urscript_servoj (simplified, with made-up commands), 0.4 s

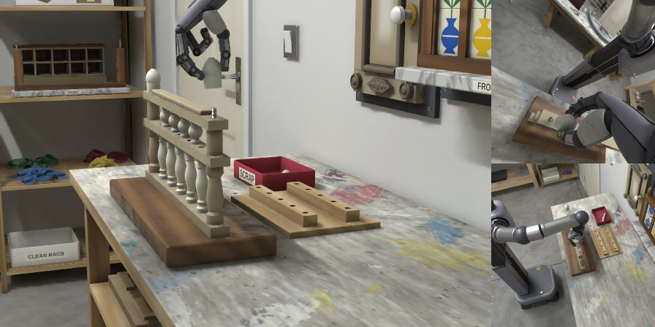R joints 128 44 45 57 -51 -109 -151, 507 -344 282, 28 -13 -95, -87 38 -31, 22, tips 13 22 104, 20 56 105, 6 56 106, -8 35 47. Torso joints 827. Base. Camera 162 -1399 364, 35 92 -20, 94 -35 0
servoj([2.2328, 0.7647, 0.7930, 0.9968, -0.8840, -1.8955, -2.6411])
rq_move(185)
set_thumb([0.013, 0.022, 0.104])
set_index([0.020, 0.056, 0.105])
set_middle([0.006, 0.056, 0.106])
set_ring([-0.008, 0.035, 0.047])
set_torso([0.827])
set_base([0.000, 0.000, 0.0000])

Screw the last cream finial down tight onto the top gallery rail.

servoj([2.2079, 0.7666, 0.7926, 0.9747, -0.8775, -1.8986, -2.6694])
rq_move(231)
set_thumb([0.014, 0.033, 0.101])
set_index([0.020, 0.052, 0.104])
set_middle([0.005, 0.049, 0.103])
set_ring([-0.008, 0.035, 0.048])
set_base([0.000, 0.000, -0.0001])
